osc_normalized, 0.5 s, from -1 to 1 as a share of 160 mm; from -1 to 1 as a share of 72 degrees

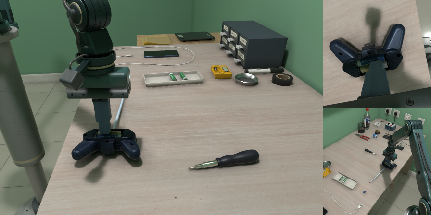R 379 -379 805, -1 -7 -100, -100 10 0, 0. Camera 457 -807 1096, 8 86 -51, 100 -9 -1

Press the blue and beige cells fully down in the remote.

[-0.005, 0.010, -0.081, 0.000, 0.000, 0.000, 1.00]
